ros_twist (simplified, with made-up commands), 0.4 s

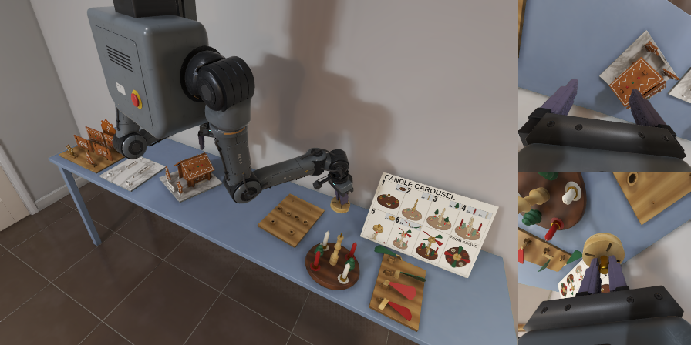R 498 -388 1003, 31 -12 -94, 36 93 0, 18. L 310 205 1040, 0 0 -100, -48 88 0, 94. Base. Camera -362 -747 1755, 58 56 -59, 71 -70 4

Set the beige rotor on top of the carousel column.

right_twist: {linear: {x: -0.208, y: -0.157, z: 0.088}, angular: {x: -0.01, y: 0.00, z: -0.69}}
right_gripper: {position: 0.000}
left_twist: {linear: {x: 0.000, y: 0.000, z: 0.000}, angular: {x: 0.00, y: 0.00, z: 0.00}}
left_gripper: {position: 0.094}
cmd_vel: {linear: {x: 0.000, y: 0.000}, angular: {z: 0.000}}
